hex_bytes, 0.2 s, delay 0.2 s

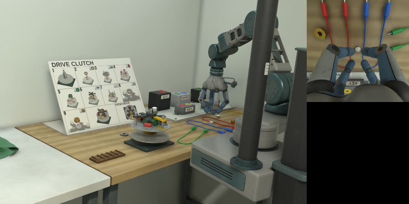R 297 425 1729, 0 100 0, -100 0 -2, 30, tips 0 -25 157, 25 0 158, 0 25 158, -25 0 158. Base. Camera 1315, 2 23 97, 100 -7 0

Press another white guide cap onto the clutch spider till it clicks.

7FE7FE902800800800D06800800800800800800800800800800800800800800800
